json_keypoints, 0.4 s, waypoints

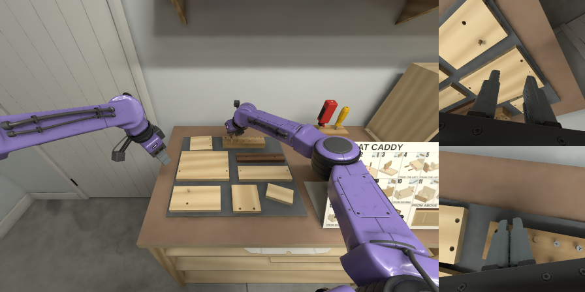R 771 -260 77, 57 5 -82, 8 -100 0, 6. L 574 55 182, 13 -22 -97, 87 50 0, 34. Base. Head -15 43. Camera 131 -22 615, 70 -19 -68, -27 -96 0
{"right": {"points": [702.8, -266.4, 175.5, 770.3, -247.4, 77.2, 772.5, -273.5, 77.2]}, "left": {"points": [558.9, 81.9, 297.9, 597.7, 68.4, 181.9, 550.9, 41.7, 181.9]}, "base": [0.0, 0.0, 0.000], "head": [-0.270, 0.750]}

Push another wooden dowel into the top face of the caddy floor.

{"right": {"points": [593.2, -183.6, 226.2, 651.4, -145.2, 128.0, 659.9, -163.6, 127.9]}, "left": {"points": [558.6, 82.1, 298.2, 597.2, 68.6, 182.2, 550.4, 41.9, 182.3]}}
